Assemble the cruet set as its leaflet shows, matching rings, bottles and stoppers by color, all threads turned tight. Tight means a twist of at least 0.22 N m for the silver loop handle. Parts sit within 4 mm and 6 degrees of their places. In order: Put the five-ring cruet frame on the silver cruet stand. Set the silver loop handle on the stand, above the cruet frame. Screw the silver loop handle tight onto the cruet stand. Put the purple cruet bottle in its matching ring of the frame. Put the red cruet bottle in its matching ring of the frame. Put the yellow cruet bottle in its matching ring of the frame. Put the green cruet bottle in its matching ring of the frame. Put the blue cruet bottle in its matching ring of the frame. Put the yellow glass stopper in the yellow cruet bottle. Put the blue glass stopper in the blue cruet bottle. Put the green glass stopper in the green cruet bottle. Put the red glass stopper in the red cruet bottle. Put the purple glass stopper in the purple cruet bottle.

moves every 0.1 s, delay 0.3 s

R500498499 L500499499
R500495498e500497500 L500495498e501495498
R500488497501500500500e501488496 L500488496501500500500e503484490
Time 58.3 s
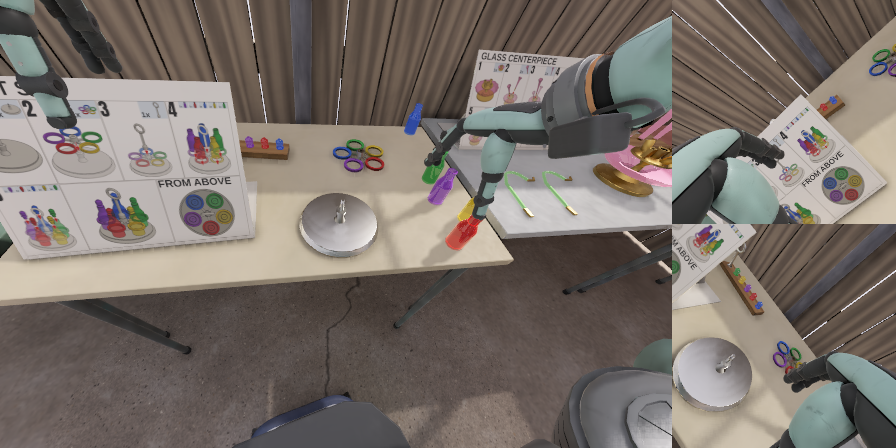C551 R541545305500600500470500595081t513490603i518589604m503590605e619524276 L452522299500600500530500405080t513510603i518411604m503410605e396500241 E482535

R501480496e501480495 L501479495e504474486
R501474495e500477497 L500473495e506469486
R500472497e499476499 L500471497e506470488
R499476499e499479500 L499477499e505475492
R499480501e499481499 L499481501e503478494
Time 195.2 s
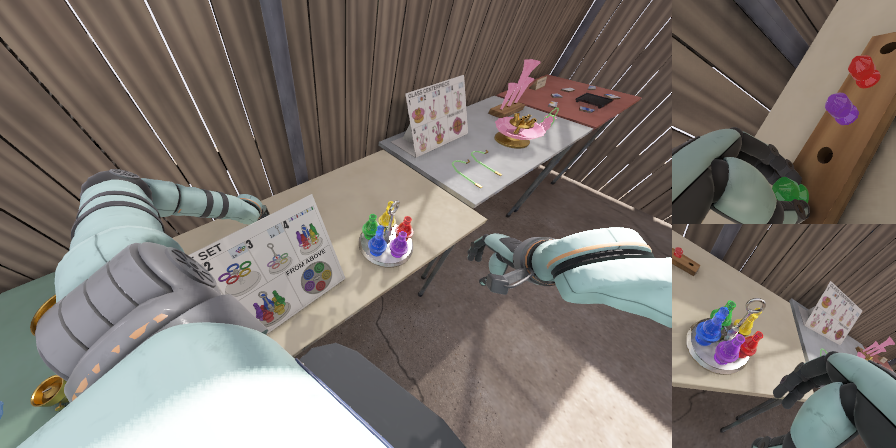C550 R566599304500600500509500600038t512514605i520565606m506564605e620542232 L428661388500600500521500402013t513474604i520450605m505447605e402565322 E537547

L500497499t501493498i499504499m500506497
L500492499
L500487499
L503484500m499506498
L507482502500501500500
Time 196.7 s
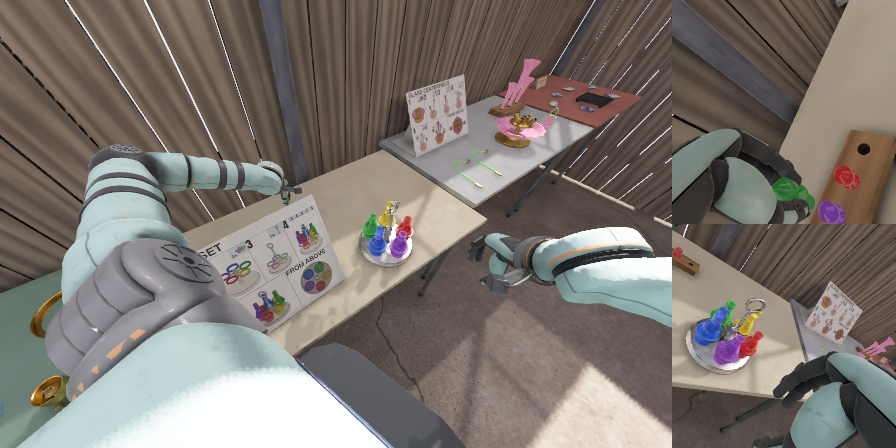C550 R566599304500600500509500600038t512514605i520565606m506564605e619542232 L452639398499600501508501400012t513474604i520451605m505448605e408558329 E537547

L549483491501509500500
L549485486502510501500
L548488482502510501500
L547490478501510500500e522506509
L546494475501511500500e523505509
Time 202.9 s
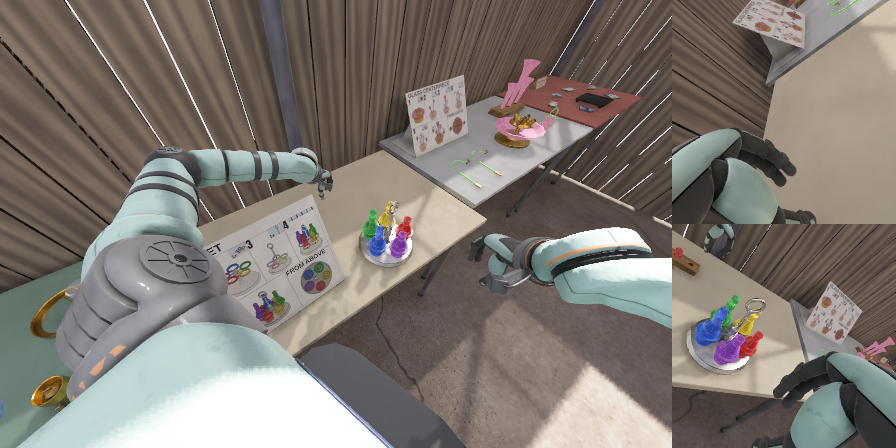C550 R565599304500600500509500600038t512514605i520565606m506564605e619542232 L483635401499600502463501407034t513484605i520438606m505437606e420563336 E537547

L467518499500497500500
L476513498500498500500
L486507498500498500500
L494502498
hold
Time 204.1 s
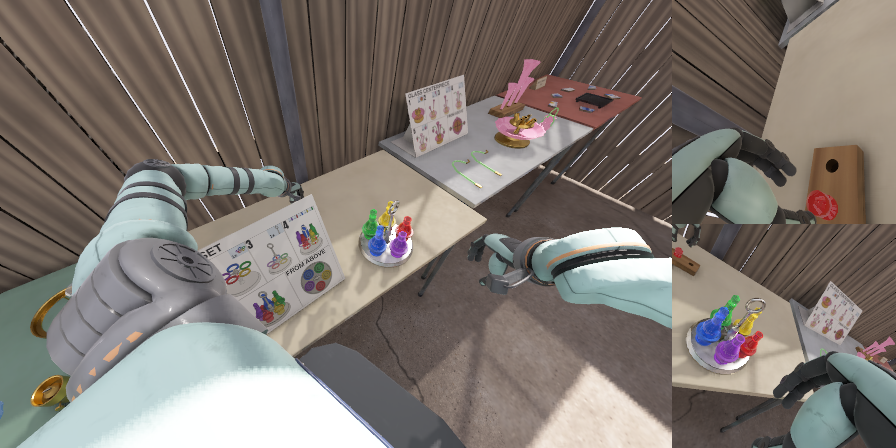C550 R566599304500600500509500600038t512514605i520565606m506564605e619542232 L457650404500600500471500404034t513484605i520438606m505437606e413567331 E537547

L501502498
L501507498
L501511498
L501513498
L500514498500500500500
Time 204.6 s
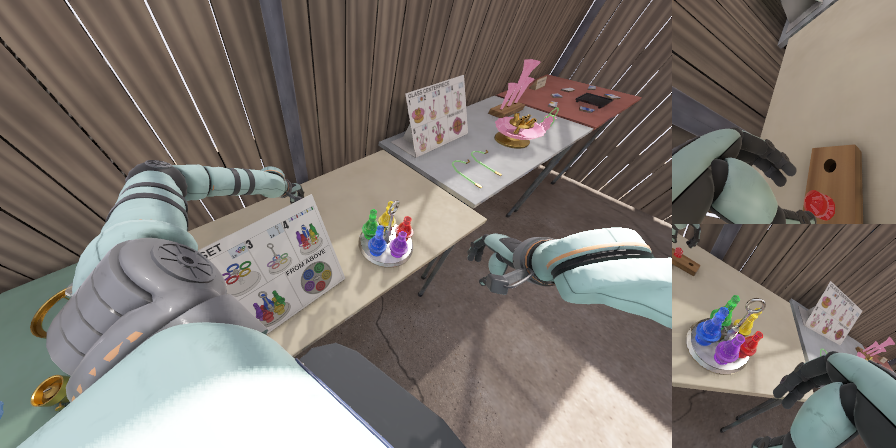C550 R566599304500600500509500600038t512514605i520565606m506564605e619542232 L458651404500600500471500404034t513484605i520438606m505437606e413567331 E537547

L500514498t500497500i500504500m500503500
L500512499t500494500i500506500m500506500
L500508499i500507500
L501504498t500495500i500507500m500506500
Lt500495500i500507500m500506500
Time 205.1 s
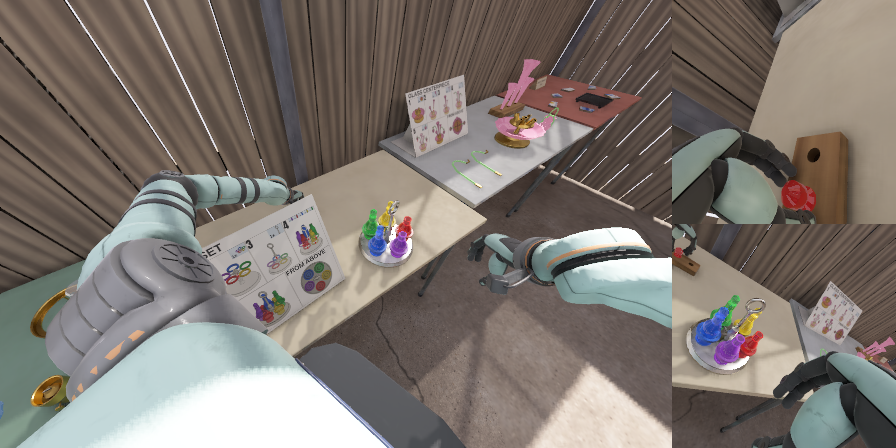C550 R566599304500600500509500600038t512514605i520565606m506564605e619542232 L458659404500600500471500404031t513483605i520440606m505439606e416573331 E537547

Lt500495500i500507500m500506500
Lt500495500i500507500m500506500
Lt500497499i499503499m500502499
Lt500492498i499504498m500503498
hold
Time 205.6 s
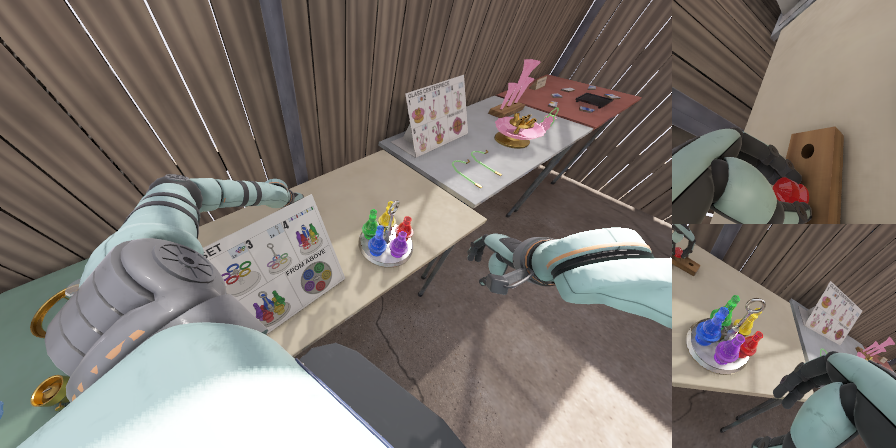C550 R566599304500600500509500600038t512514605i520565606m506564605e619542232 L458661404500600500471500404016t513477605i521449606m505447606e417575331 E537547

Lt501490498i499505499m500504499
Lt501491498
Lt501490497i499505498m500505498
Lt501490497i499506498m500506498
Lt501488497i499507498m500507498
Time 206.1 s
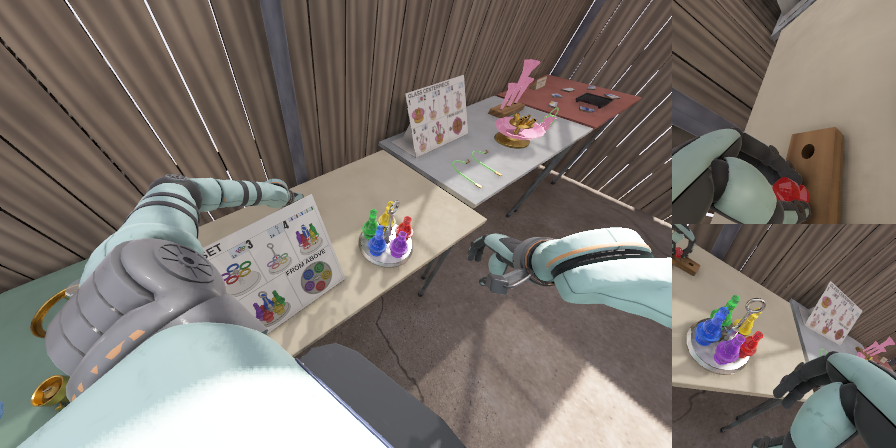C550 R566599304500600500509500600038t512514605i520565606m506564605e619542232 L458661404500600500471500404013t513475605i520451606m505448606e417575331 E537547

L500497499
L500492499t501486496m499508497
L501487499i498508497m499509496
L504484499
L510483499
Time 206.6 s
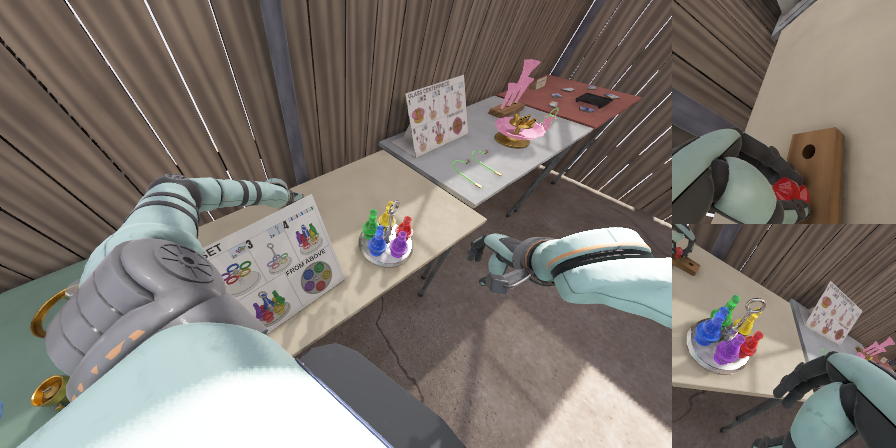C550 R566599304500600500509500600038t512514605i520565606m506564605e619542232 L458661404500600500471500404012t513474605i521452606m506448606e417575331 E537547

L521482501500501500500
L533480503500502500500
L543477504
L547476502501501500500e522498512
L549475500501501501500
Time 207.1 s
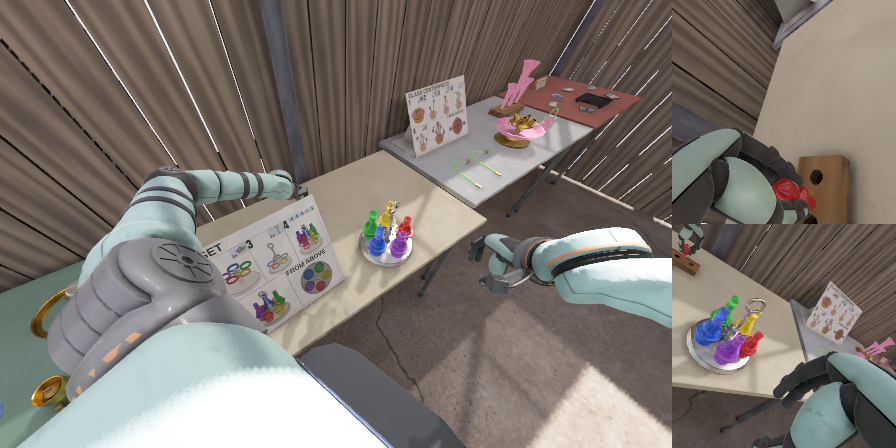C550 R566599304500600500509500600038t512514605i520565606m506564605e620542232 L465653405500600500470500404011t512474605i520452606m505449606e417571332 E537547

L550475498501501501500
L549475496501501500500t503486496
L549476494
L550477493501500500500
L550478493502499501500
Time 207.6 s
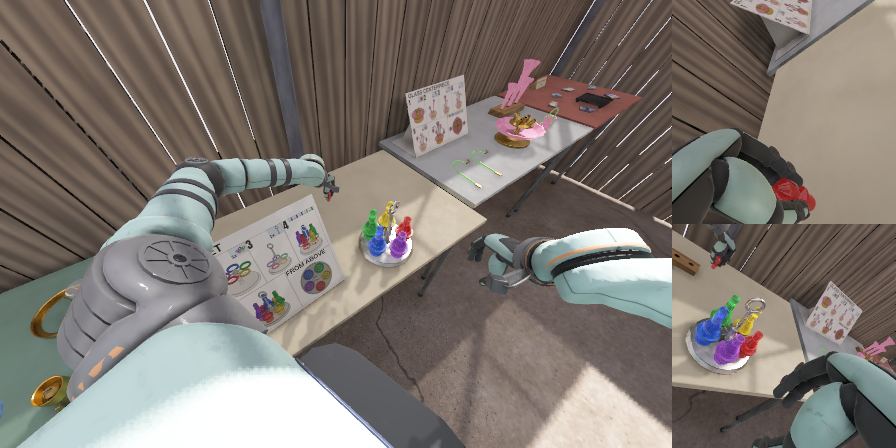C550 R565599304500600500509500600038t512514605i520565606m506564605e619542232 L491641406499600501469501405011t512474605i520452606m505449606e428570338 E537547

L551480492502498501500
L551482491501498500500
L551484490501498500500e545498503
L552486487501498500500
L550489481502498500500
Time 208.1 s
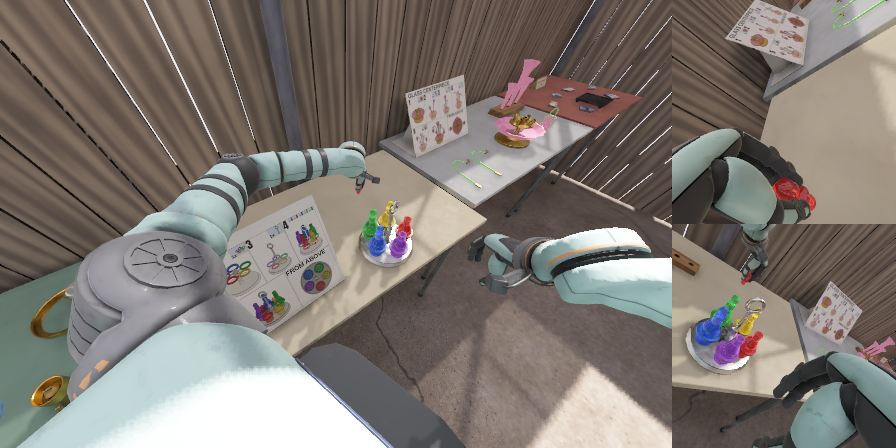C550 R565599304500600500509500600038t512514605i520565606m506564605e619542232 L518630403498600503470503405011t513475605i520452606m505449606e446571342 E537547

L547493474502498501500
L540498466501498501500
L532503459501498500500
L521506456e514508494
L510507459501499500500e507507496
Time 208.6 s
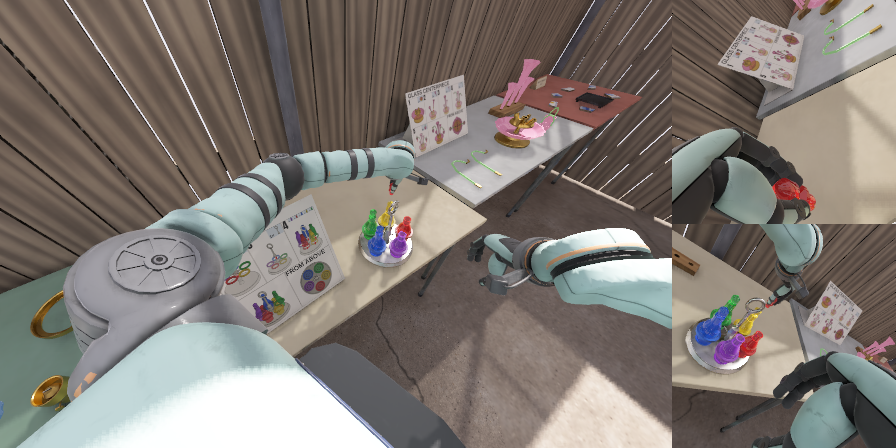C550 R565599304500600500509500600038t512514605i520565606m506564605e619542232 L545625393497600505474504404011t513475605i520452606m505449606e469571342 E537547

L503506469
L500505481
L499502490
hold
hold
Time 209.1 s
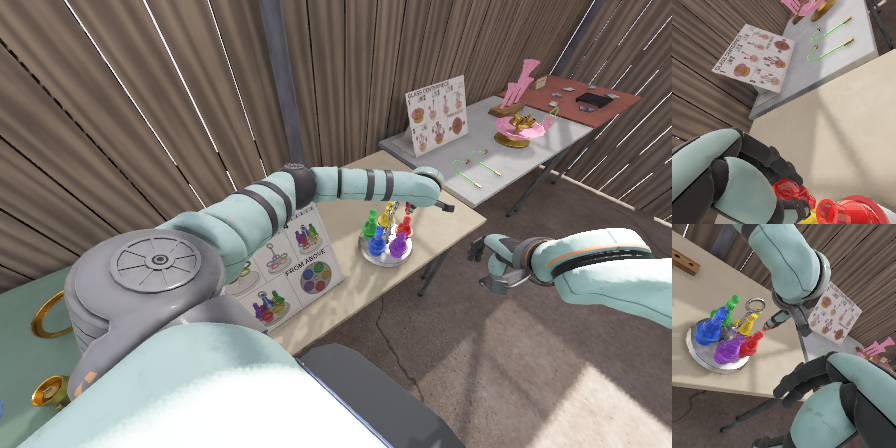C550 R565599304500600500509500600038t512514605i520565606m506564605e619542233 L553629374497600507476506403011t513475605i520452606m505449606e475575339 E537547

hold
L499498499500499500500
hold
L500499500499500500500t501486496i499506498
L500500500
L500502499499500499500
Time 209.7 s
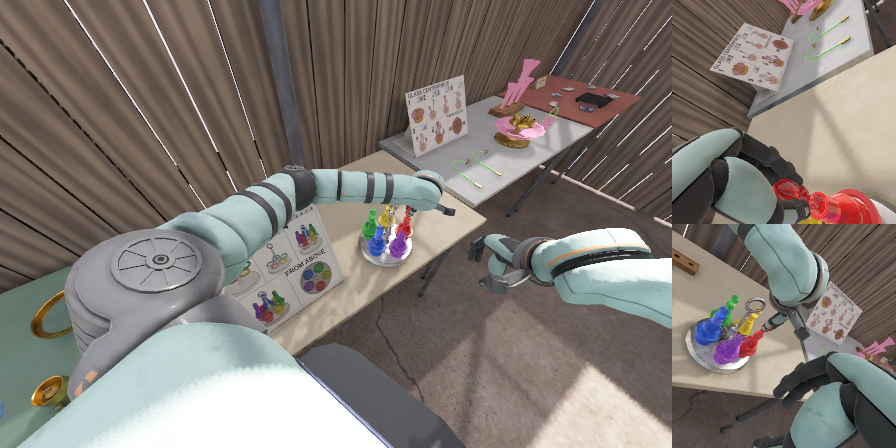C550 R565599304500600500509500600038t512514605i520565606m506564605e619542232 L553629372496600506477505403011t513475605i520452606m505449606e475576339 E537547

L499504499
L499504499
L499505499
L499507498
L499508498
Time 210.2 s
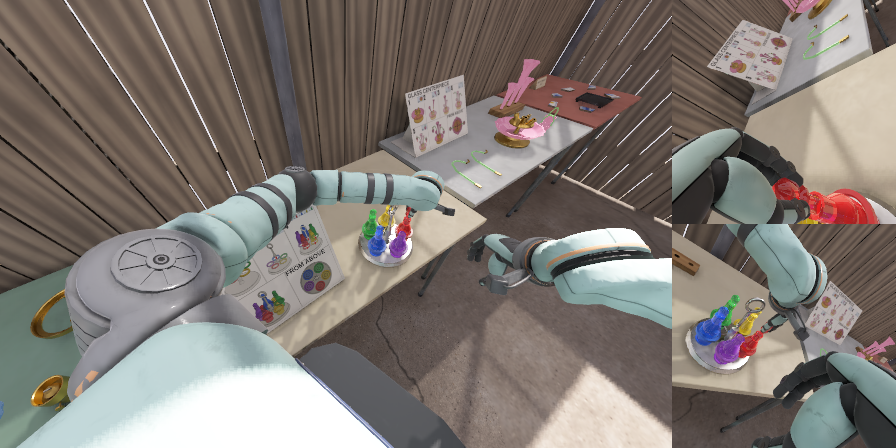C550 R565599304500600500509500600038t512514605i520565606m506564605e619542232 L554631372497600505477504403011t513474605i521452606m505449606e475577338 E537547

L499509499
L499510500
L499511500
L499511499
L499510499
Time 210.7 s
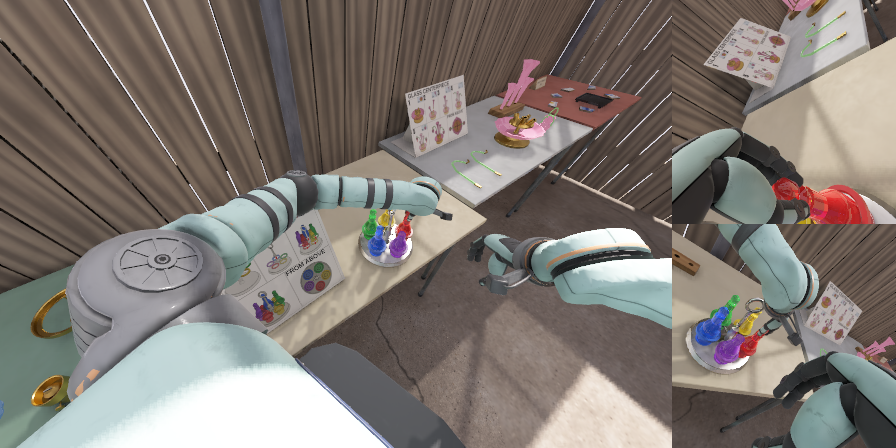C550 R565599304500600500509500600038t512514605i520565606m506564605e619542233 L554635372497600505477504403011t513474605i521452606m505449606e476579338 E537547

Li498507498
hold
hold
L499508500t501493498i499503499m500504499
L498506500t500499500i500499500m500500501
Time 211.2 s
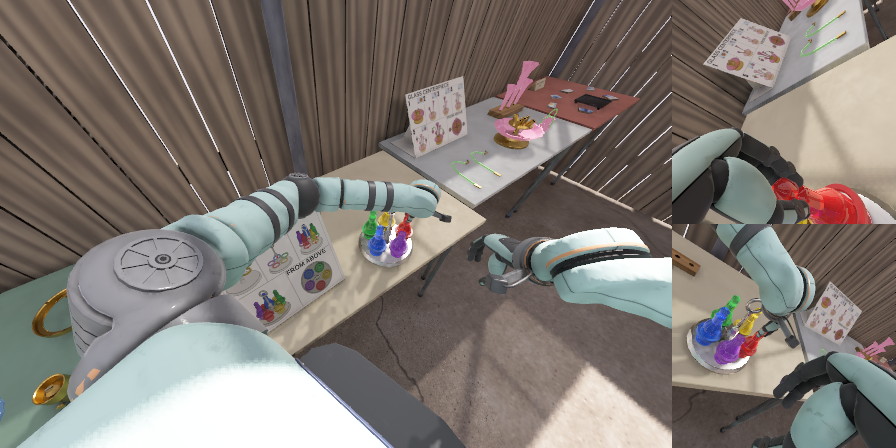C550 R566599305500600500509500600038t512514605i520565606m506564605e620542234 L554636373498600506477505403011t513475605i521453606m505449605e477580338 E537547

L498504499t500501500m500499500
L499502499t500501500i500498500m500498500
L499501500t500502500i500497500m500497500
L498498499t500503500i500496500m500496500
L498492499t501508500i501486500m500491500
L499485499t501510499i501483499m500491500
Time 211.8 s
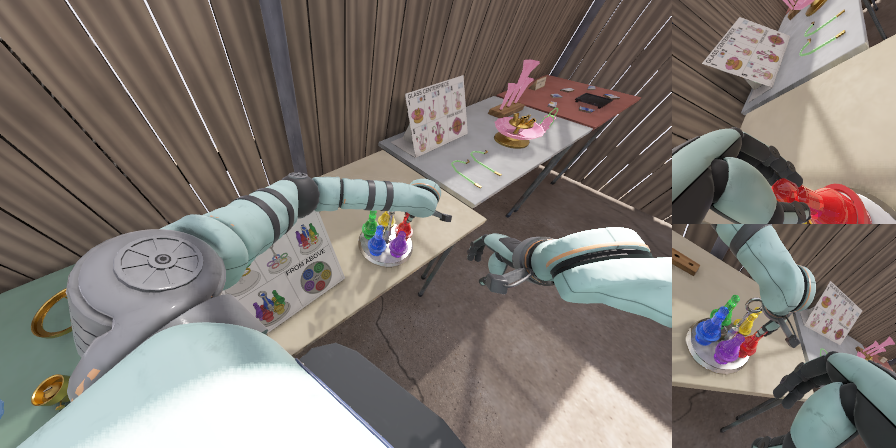C550 R565599305500600500509500600038t512514605i520565606m506564605e619542233 L554636373497600505477504403014t512476605i520452605m505448605e476580337 E537547

L499478499t500505500i499490500m501493500
L499475501t500501500i499497500
L499478509
L497481519500499500500e502486505
L488481530500498500500i500501500
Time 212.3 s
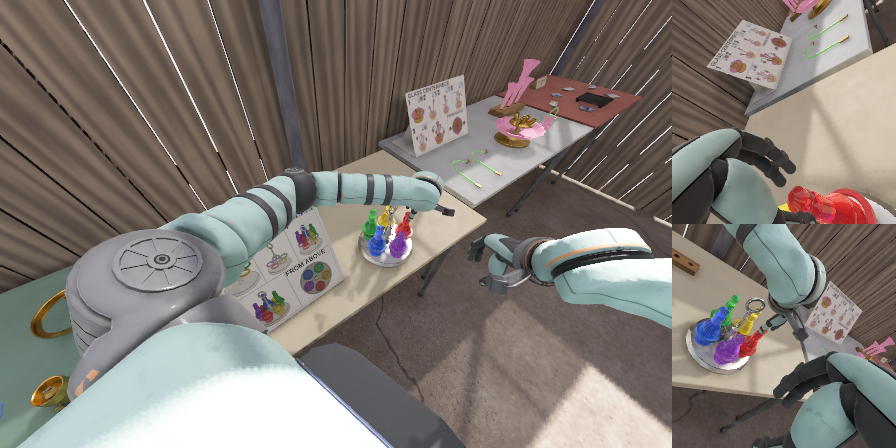C550 R565599304500600500509500600038t512514605i520565606m506564605e619542232 L554630372497600505477504403036t513485604i521436605m505438605e475578338 E537547

L478482537499498500500
L465488534
L455496527500499499500
L450503520500499499500
L448507515
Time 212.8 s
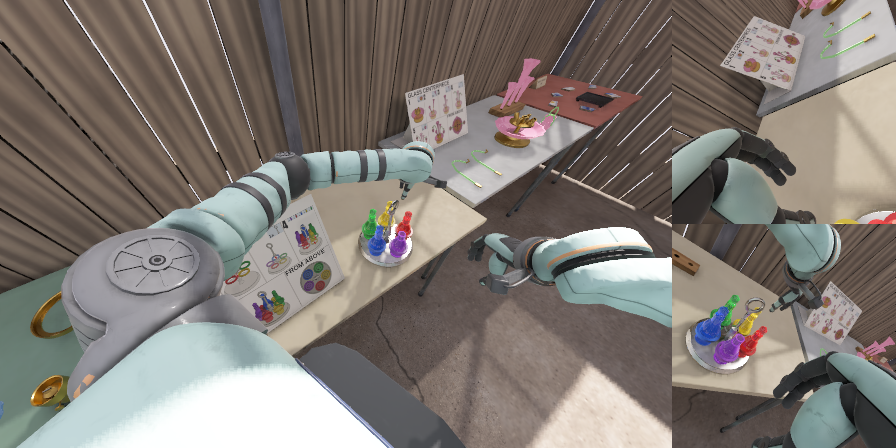C550 R565599304500600500509500600038t512514605i520565606m506564605e619541232 L547620387497600504479503402034t513484605i520437605m506437605e472571341 E537547

L448509512499500500500e458496500
L448510510
L448511508499501500500
L447511508
L448511508
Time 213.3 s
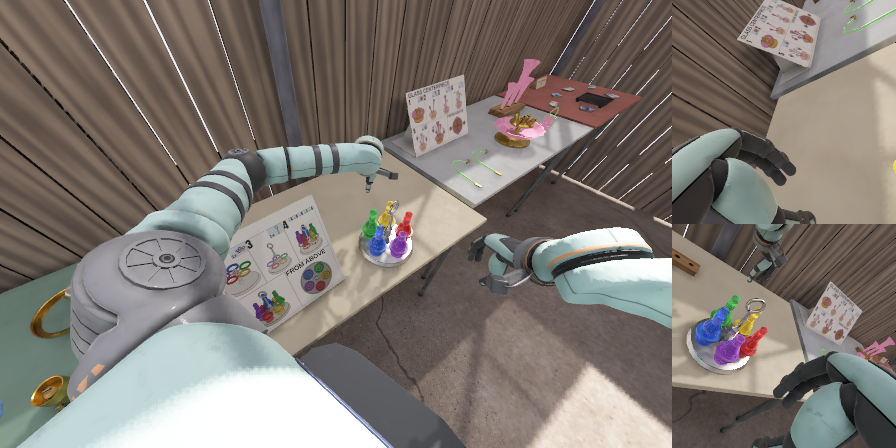C550 R565599304500600500509500600038t512514605i520565606m506564605e619542232 L520623397498600503480502402034t513484605i520437605m506437605e449569343 E537547

L448512507
L448513505499500499500
L449513503
L449515502
L449517500
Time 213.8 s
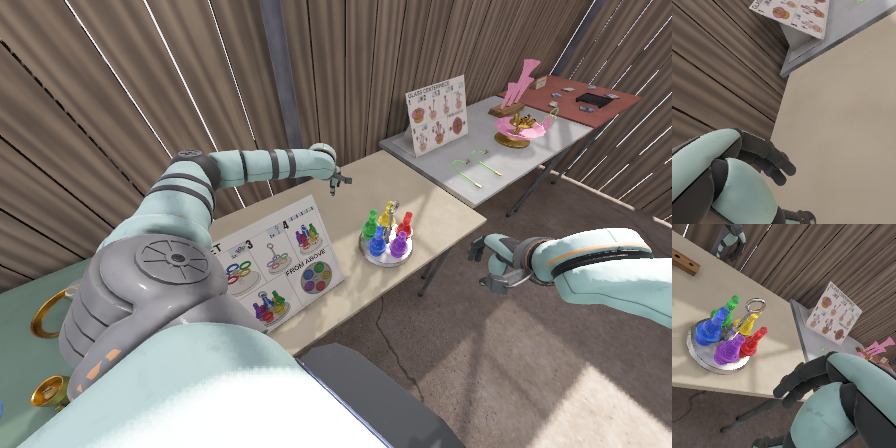C550 R565599304500600500509500600038t512514605i520565606m506564605e619542232 L491631401499600502479502402034t513484605i520437605m506437605e428567339 E537547

L450519496499500500500
L452521493
L456520492
L461518491e488497492
L473514492
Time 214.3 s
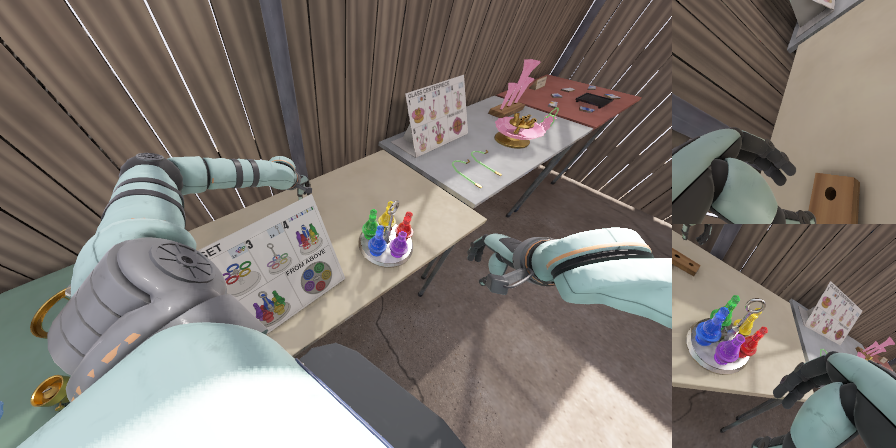C550 R566599304500600500509500600038t512514605i520565606m506564605e619542232 L463641401500600500478500402034t513484605i520437605m506437605e413564332 E537547

L484508494
L493502497
hold
hold
L502502499
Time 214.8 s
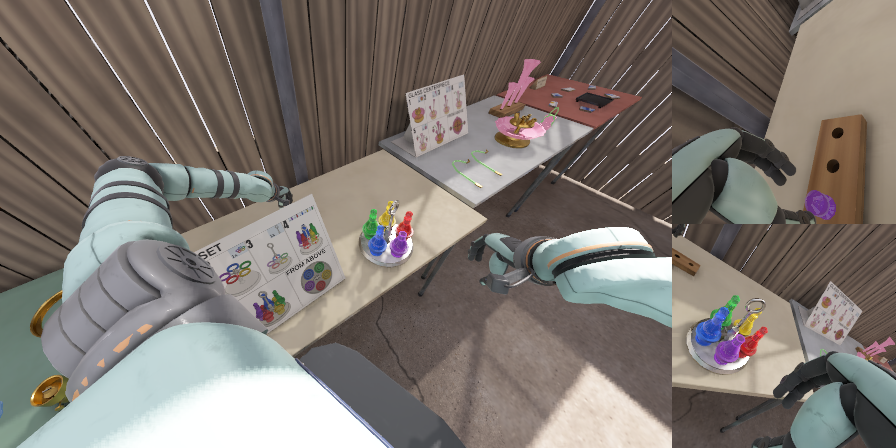C550 R566599304500600500509500600038t512514605i520565606m506564605e620542232 L447649398500600500478500402034t513484605i520437605m506437605e406562327 E537547

L502507499
L502511499
L501513499500500499500
L501514499
L500514499t500497500i500503500m500503500
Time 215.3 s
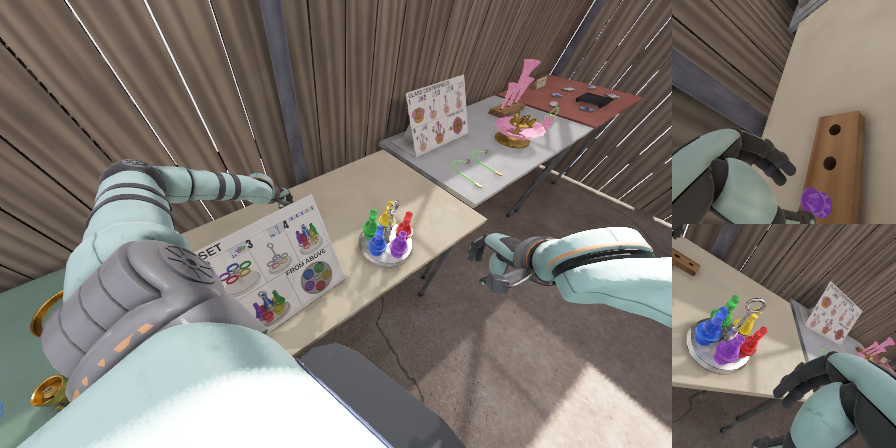C550 R566599304500600500509500600038t512514605i520565606m506564605e619542232 L448652398500600500479500402034t513484605i520437605m506437605e407564327 E537547

L500512498t500495500i500505500m500505500
L500509498500500501500t500495500i500505500m500505500
Lt500495500i500505500m500505500
Lt500495500i500505500m500505500
L500498499t500496500i500505500m500505500
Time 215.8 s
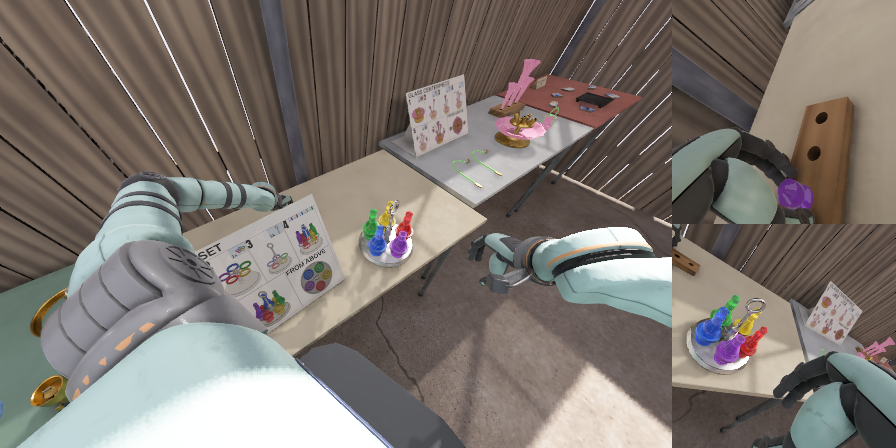C550 R566599304500600500509500600038t512514605i520565606m506564605e619542232 L448660398500600500479500402028t513481605i520441605m506440605e409570327 E537547

Lt500496500i500506500m500505500
Lt500495500i500506500m500505500
Lt500499500i500501500m500501500
Lt500494498i499502499m500502499
Lt500491497i499503498m499503498
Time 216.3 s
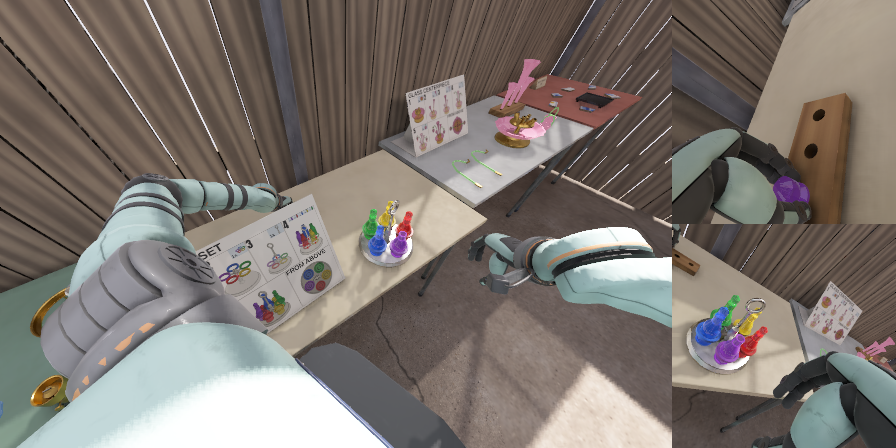C550 R566599304500600500509500600038t512514605i520565606m506564605e619542232 L448661399500600500479500402015t513476605i520448606m506447605e410572328 E537547

Li499504498
Lt501490497i499506498m500507497
Lt501489497
Lt501488496i499507498m500508497
Lt501488497i499506499
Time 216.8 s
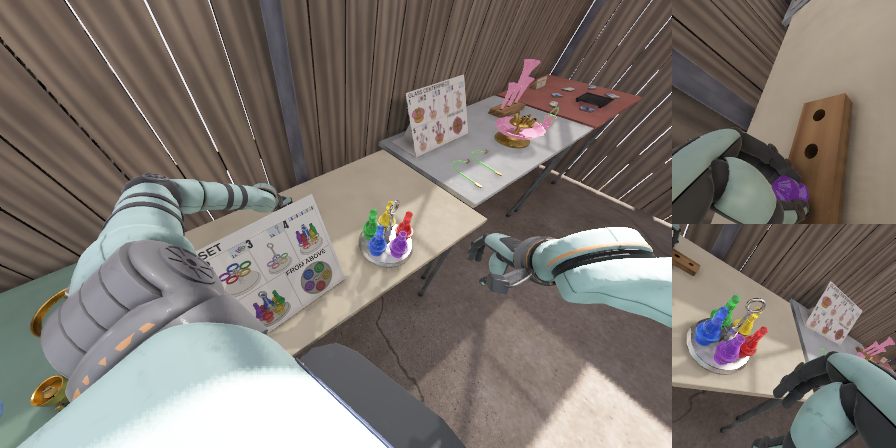C550 R566599304500600500509500600038t512514605i520565606m506564605e619542232 L448661399500600500479500402013t513474604i520449605m505447605e410572327 E537547

L501492498
L501486499
L504484500
L509484501
L520481505
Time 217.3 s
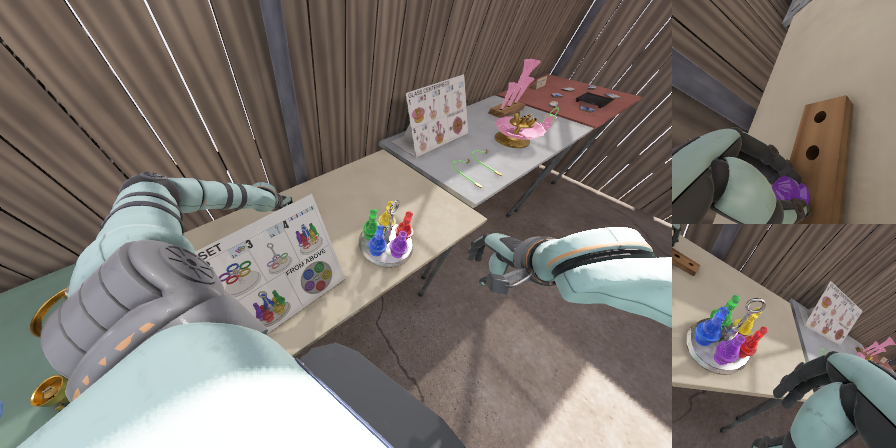C550 R566599304500600500509500600038t512514605i520565606m506564605e619542232 L448659398500600500479500402012t512473604i520450606m506447605e409571327 E537547

L531477508501500500500t502490497i499505498
L538471506501501500500t502492498i499504499m500506498
L541466502501502501500
L543465496501503501500
L543466490501505500500t501491497i499505498m499506497
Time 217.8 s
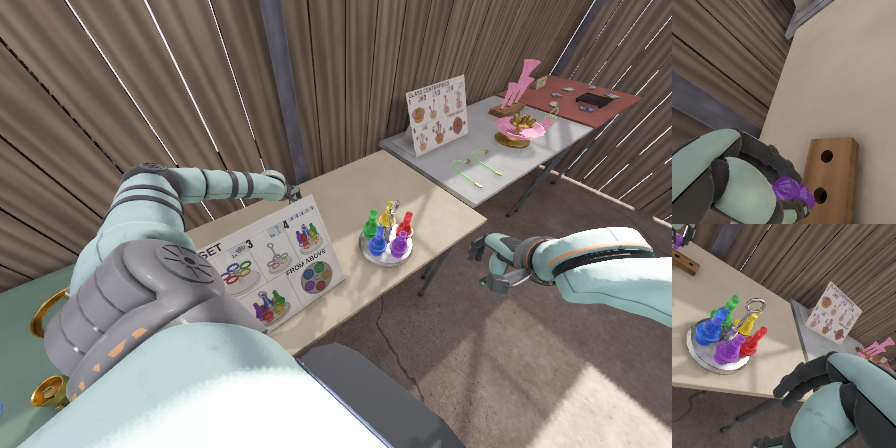C550 R566599304500600500509500600038t512514605i520565606m506564605e620542232 L459650402500600500478500402012t513474604i520450605m506448605e411567330 E537547

L543468484501506500500t501490497
L542470479501506500500t501489497m499507497e510492507
L541472474501507500500t501488497i499505498e512492508
L540474471500507500500t501488496i499506498m500507497
L539477467500507500500
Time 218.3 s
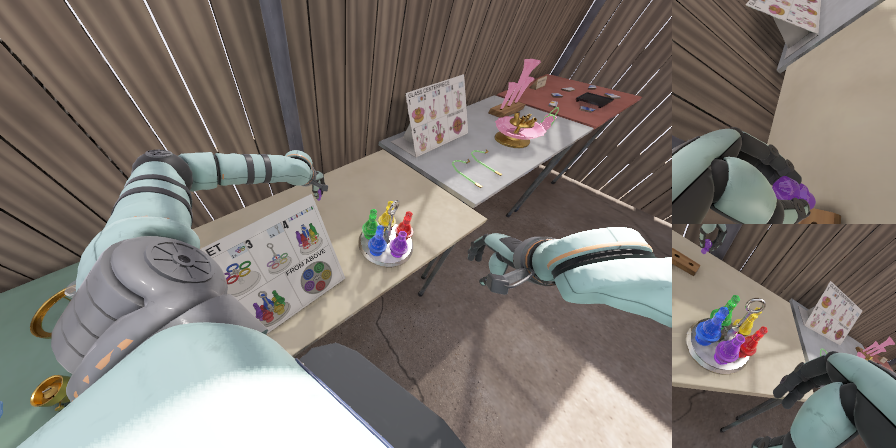C550 R565599304500600500509500600038t512514605i520565606m506564605e619542232 L482632397499600502471502404012t513474604i520450605m505448605e416564334 E537547

L537479464501507500500
L536481462501507500500
L535483460500506500500
L535486459500506500500
L536490459500506500500
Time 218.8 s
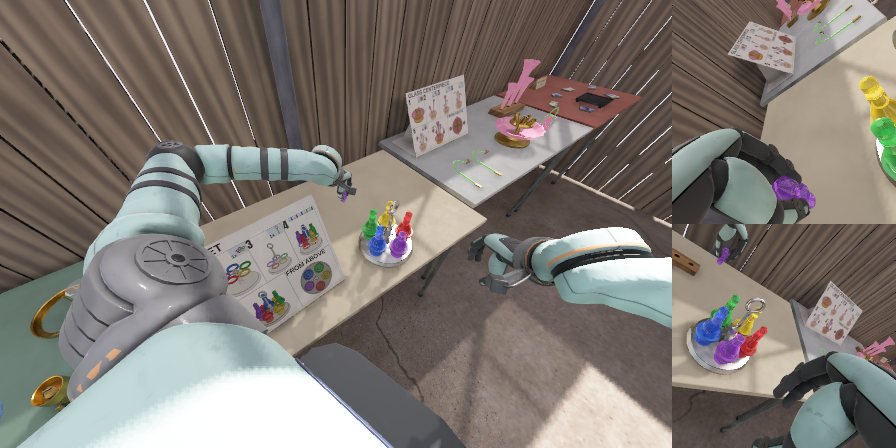C550 R565599304500600500509500600038t512514605i520565606m506564605e619542232 L503620381499600504458504409012t513473604i520450605m505448605e422561338 E537547

L538495460500507500500
L540501464501507500500
L542510473501507500500
L544519483501507500500e542519501
L541523495501506500500
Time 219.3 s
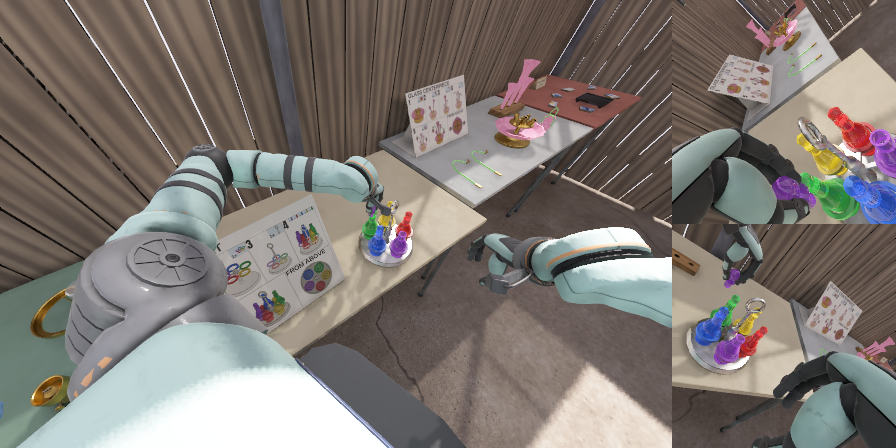C550 R565599304500600500509500600038t512514605i520565606m506564605e619542233 L523616359499600505448504415012t513473604i520450605m505448605e434566342 E537547

L534523503500505500500
L522518506500503499500
L511511506
L504505503501501499500
hold
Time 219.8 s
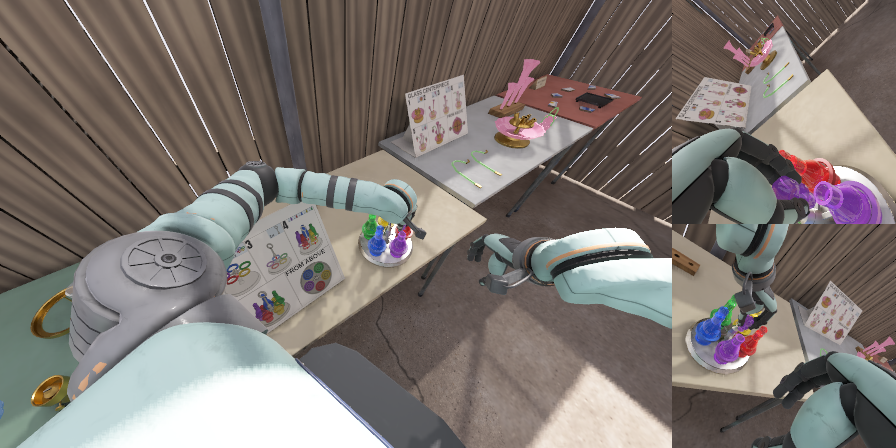C550 R565599304500600500509500600038t512514605i520565606m506564605e619542233 L544627355499600506439504421012t513473604i520450605m505448605e455576342 E537547

Lt500489497m500508496
hold
hold
hold
L499499500
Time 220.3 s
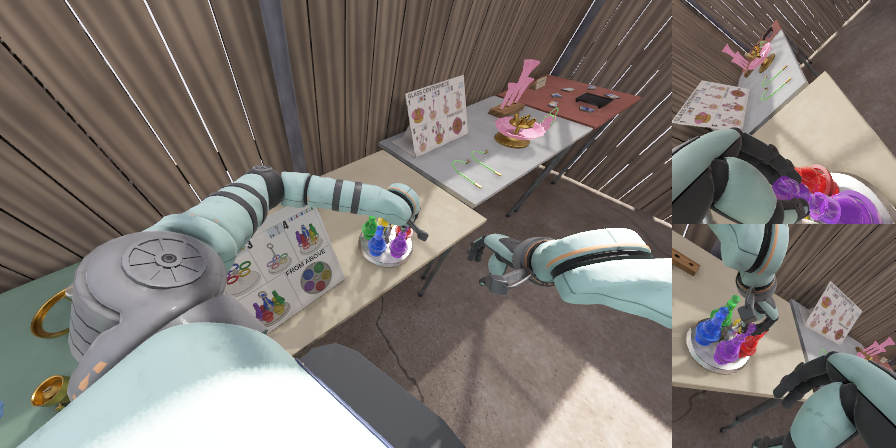C550 R565599304500600500509500600038t512514605i520565606m506564605e619542233 L547629356500600507438506422012t513474604i520450605m506448605e458578341 E537547

L498499500
hold
hold
hold
L500499498499500501500
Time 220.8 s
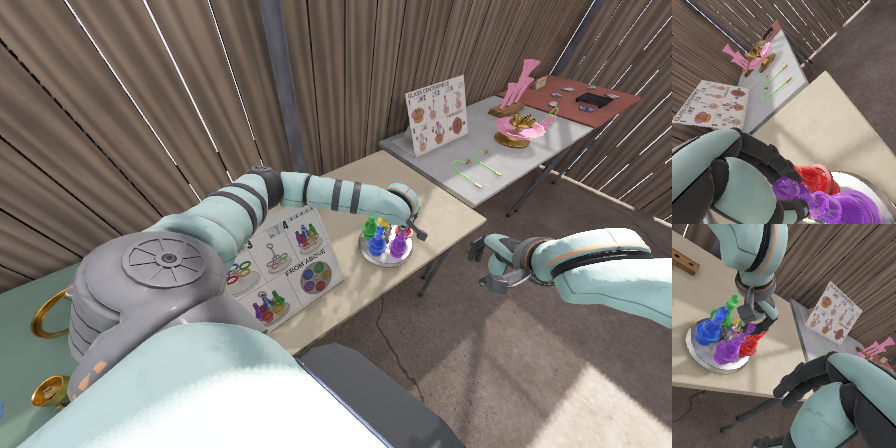C550 R565599304500600500509500600038t512514605i520565606m506564605e619542232 L546630357500600507438506422012t513474604i520450605m506448605e457578341 E537547

L500500498
L500502498
L500503499
L500504499
L499506499
L499507499
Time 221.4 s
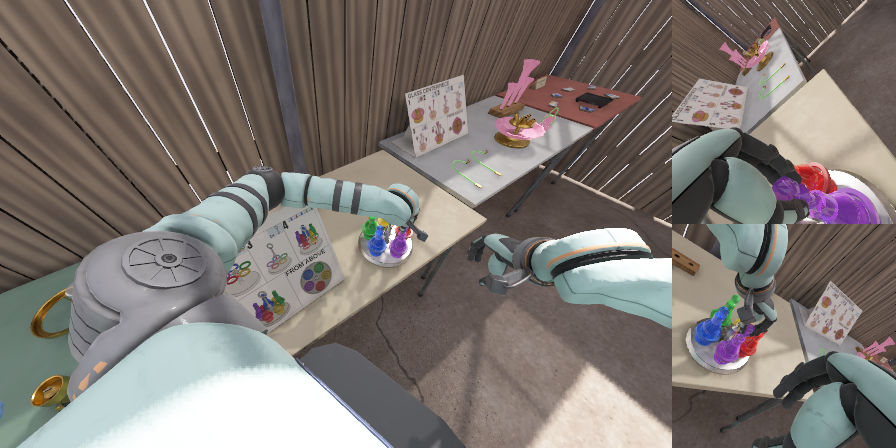C550 R565599304500600500509500600038t512514605i520565606m506564605e619542233 L546631356499600506438504422012t513474604i520450605m506448605e458578341 E537547

L499508499
L500508498
L499511498
L499512499
L499513500t502488497m499507498
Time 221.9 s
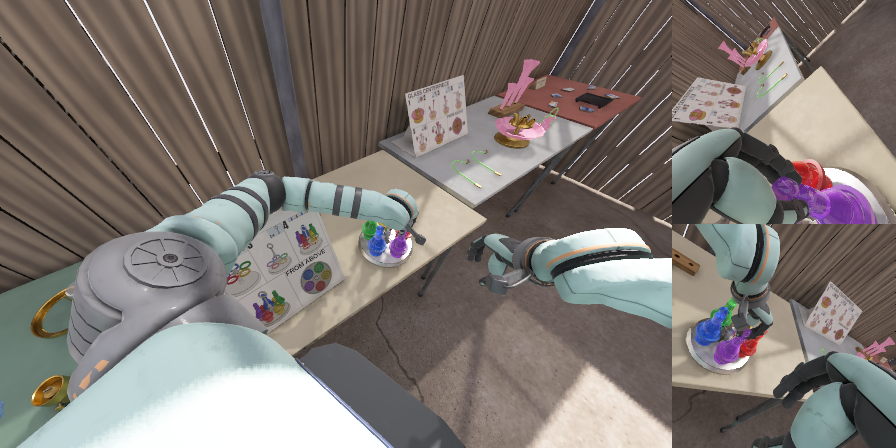C550 R565599304500600500509500600038t512514605i520565606m506564605e619542233 L546635357499600506438504422012t512474604i520451605m506448605e458580340 E537547

L499511500
hold
hold
L499507500t502490497i499503499m500505498
L498506500t502498499i500496500m500499500
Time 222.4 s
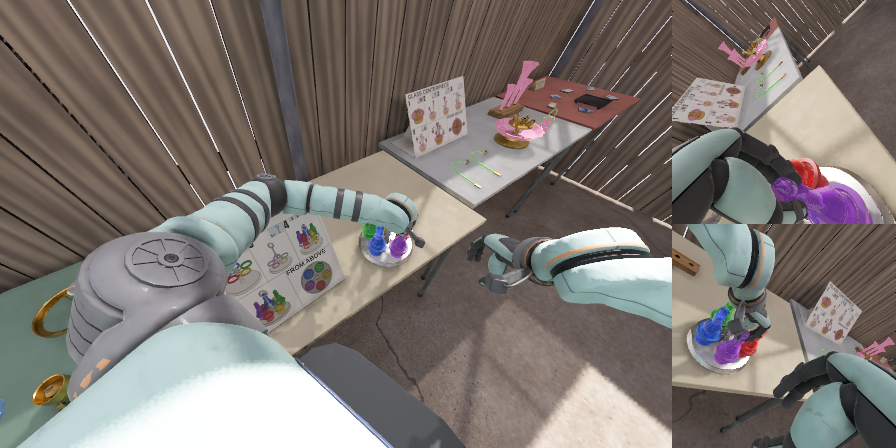C550 R566599305500600500509500600038t512514605i520565606m506564605e620542234 L547637357499600507438505422011t511474604i520451605m505448605e459582340 E537547

L498504500t502507500i501489500m500492500
L499502500t501510501i501487501m500490501
L499499500t501511501i500487501m501490501
L499494500i499494500m500495500
L499488499t500502500i499499500m500499500
L499483498
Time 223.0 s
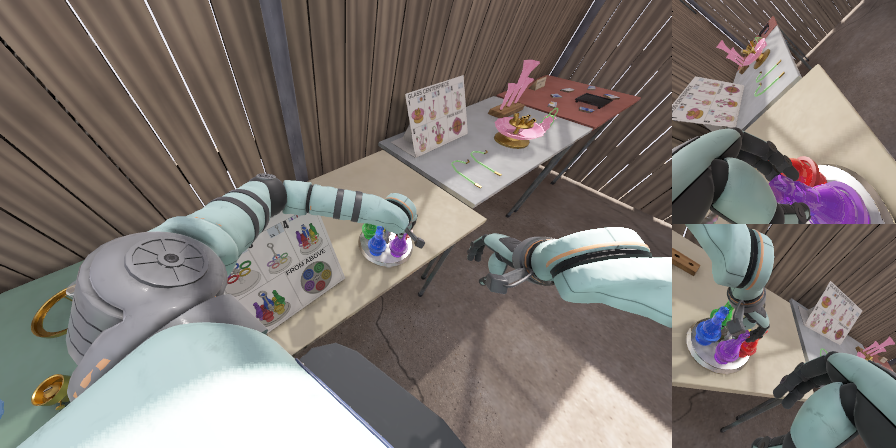C550 R566599305500600500509500600038t512514605i520565606m506564605e619542233 L546637356499600506438504422024t513479604i521442605m505441605e458582340 E537547

L499472498
L498461500e499478509
L491455504500499500500
L483454509499498500500
L473460515499497500500
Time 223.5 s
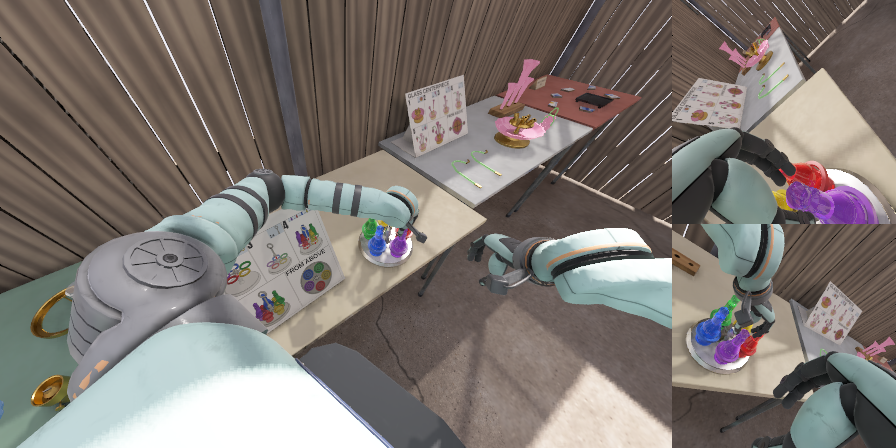C550 R565599304500600500509500600038t512514605i520565606m506564605e619542233 L546630356499600506438505422034t513484605i520437605m505437605e457578341 E537547

L464470521499497500500
L459483525499496501500
L457494528499495500500
L458503530499496500500
L459508531498496500500
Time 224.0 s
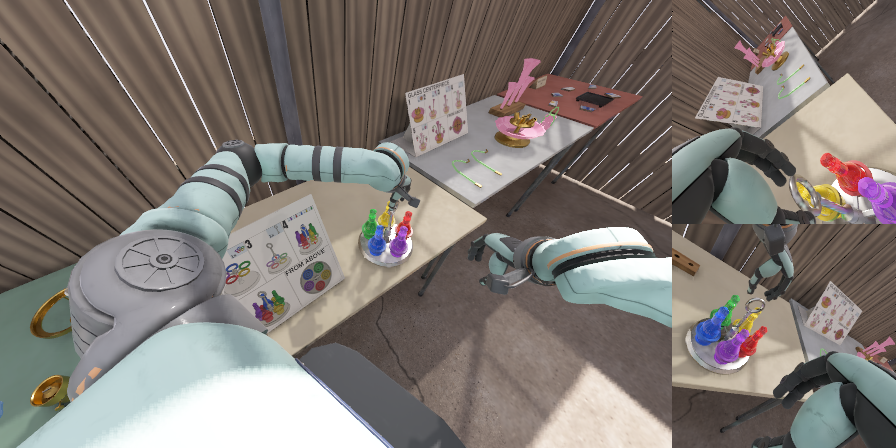C550 R565599304500600500509500600038t512514605i520565606m506564605e619541232 L535609363499600506441504419034t513484605i520438605m505437605e446564344 E537547

L458511530498496500500
L459511528499496500500
L462511525499496500500
L467510521499497500500
L477507514499498499500
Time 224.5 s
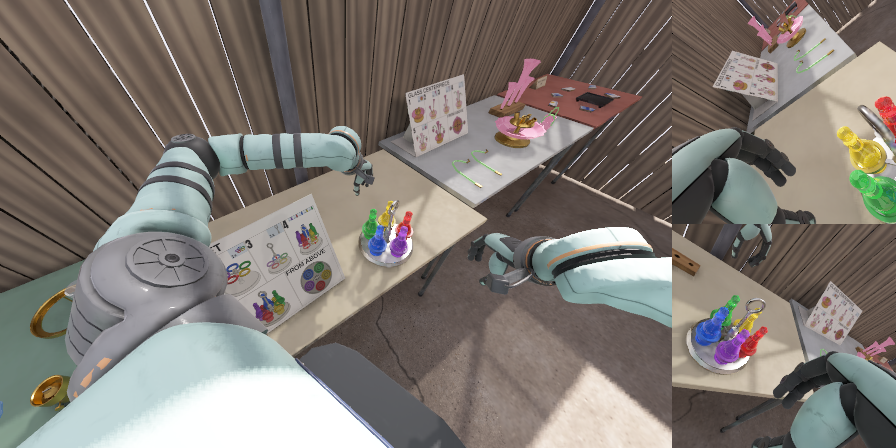C550 R565599304500600500509500600038t512514605i520565606m506564605e619541232 L512611379499600502447501415034t513484605i520438605m505437605e427560340 E537547

L486504508
L494502503500499500500
L498499500
L500498498
hold
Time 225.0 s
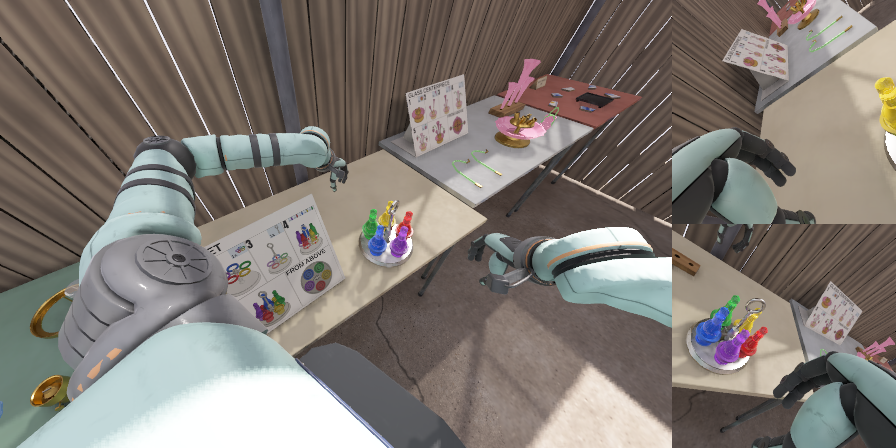C550 R565599304500600500509500600038t512514605i520565606m506564605e619541232 L497616390500600500451500413034t513484605i520438605m505437605e420558336 E537547

hold
hold
L501498498
hold
hold
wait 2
